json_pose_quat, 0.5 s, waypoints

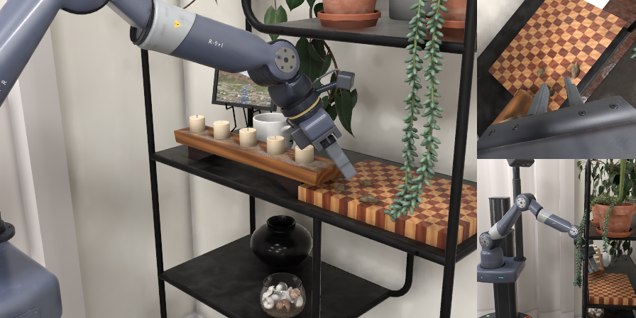R 314 642 76, 34 44 -83, 80 -60 1, 32. Camera 945 -189 438, -70 64 -32, 68 73 -3
{"arm": {"position": [0.314, 0.642, 0.076], "rotation": [0.127, -0.855, -0.430, -0.262], "gripper": 0.032}}

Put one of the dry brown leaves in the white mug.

{"arm": {"position": [0.317, 0.688, 0.060], "rotation": [0.160, -0.817, -0.479, -0.280]}}
